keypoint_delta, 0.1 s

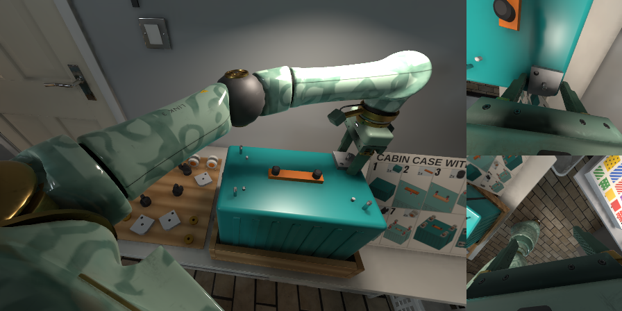R 515 124 -56, 0 100 0, 79 0 -62, 110. L 296 351 337, 0 100 0, 12 0 99, 68. Base. Head 38 45. Camera 624, 0 71 71, 100 0 0

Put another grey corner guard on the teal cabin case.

R500500500500500500500500500 L500496500499500500499501500 B500500500
